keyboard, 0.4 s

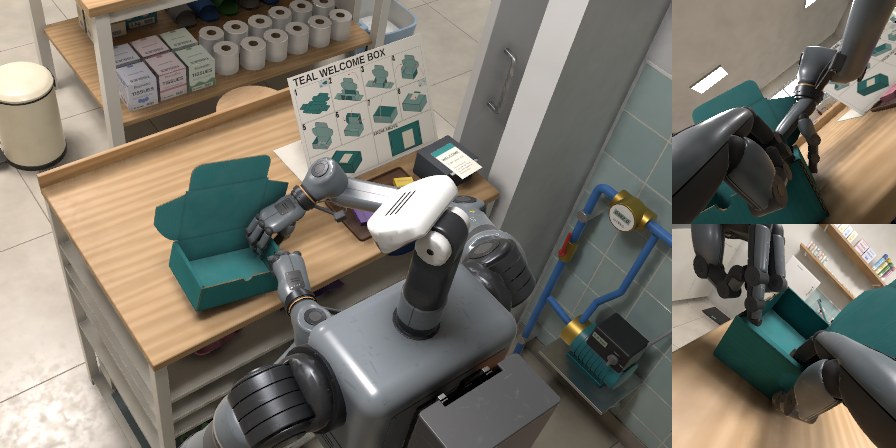R -23 1327 1144, -29 95 -15, -77 -32 -55, 6, tips 16 37 123, 25 60 124, 6 60 124, -14 61 120. L 18 1280 1058, -30 70 65, 23 71 -66, 0, tips 24 -44 81, 24 -56 127, 6 -44 75, -13 -40 67. Base. Camera 1357, 8 73 68, 99 -10 0

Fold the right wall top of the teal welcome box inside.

R> x6 L> a3 r33 s2 index -1 4 -2
